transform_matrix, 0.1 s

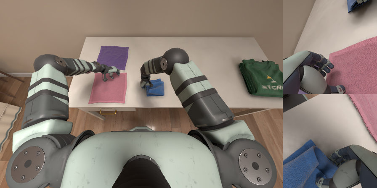R 490 -59 836, 2 -61 -79, -4 79 -61, 32, tips 13 17 104, 18 62 105, 3 61 105, -10 62 103. L 585 212 848, -1 1 -100, -64 77 1, 41, tips 13 -13 104, 18 -66 105, 3 -66 105, -10 -66 102. Base. Head 0 66. Camera 116 2 1547, 40 0 -91, 0 -100 0
right matrix: -0.999 -0.035 0.025 0.490 -0.043 0.789 -0.613 -0.059 0.002 -0.613 -0.790 0.836; gripper: 0.032; thumb: 0.013 0.017 0.104; index: 0.018 0.062 0.105; middle: 0.003 0.061 0.105; ring: -0.010 0.062 0.103
left matrix: -0.768 -0.640 -0.010 0.585 -0.640 0.768 0.006 0.212 0.004 0.011 -1.000 0.848; gripper: 0.041; thumb: 0.013 -0.013 0.104; index: 0.018 -0.066 0.105; middle: 0.003 -0.066 0.105; ring: -0.010 -0.066 0.102
base: 0.000 0.000 0.000
head: -0.001 1.150

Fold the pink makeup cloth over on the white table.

right matrix: -0.999 -0.036 0.025 0.489 -0.043 0.799 -0.599 -0.056 0.002 -0.600 -0.800 0.839; middle: 0.003 0.062 0.106
left matrix: -0.768 -0.640 -0.010 0.585 -0.640 0.768 0.007 0.212 0.003 0.012 -1.000 0.848; thumb: 0.013 -0.014 0.104
